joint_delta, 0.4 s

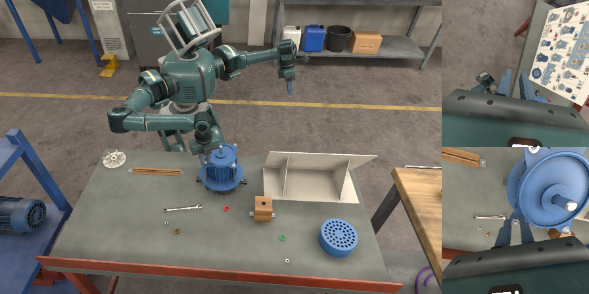R joints 109 46 -103 104 -77 88 -108, 452 -200 965, 0 0 -100, 26 96 0, 19. L joints 99 65 -65 114 93 -111 -80, 416 311 1087, 26 6 -96, 76 -63 17, 19. Torso joints 337. Base. Camera 1162 -620 1839, -59 42 -69, 59 81 -1

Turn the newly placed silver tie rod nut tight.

R486501513501490507290497 B500500500
